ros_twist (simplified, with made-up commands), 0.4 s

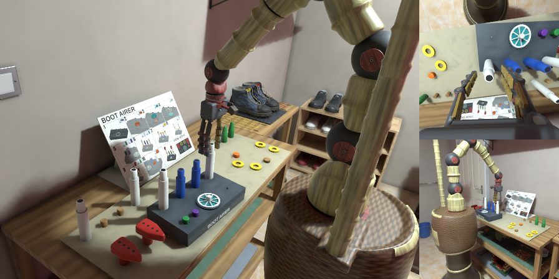R 490 -19 195, -1 3 -100, 3 100 3, 64. Camera -84 816 741, 51 -73 -45, -80 -60 6

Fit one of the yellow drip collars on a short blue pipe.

twist: {linear: {x: 0.000, y: 0.000, z: 0.038}, angular: {x: 0.00, y: 0.00, z: 0.00}}
gripper: {position: 0.064}
